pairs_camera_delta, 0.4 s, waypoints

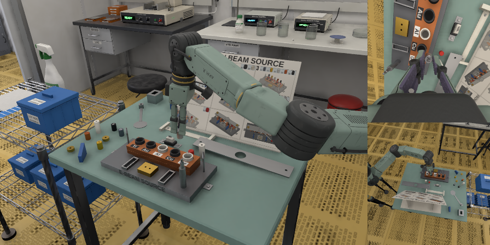R -12 11 920, -7 85 53, 31 -48 82, 18. Base. Camera 595, -5 -87 -49

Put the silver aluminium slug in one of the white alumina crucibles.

position x=-53 y=+21 z=+20 rotation rx=-0.1 ry=-0.5 rz=+0.7 grip=-3
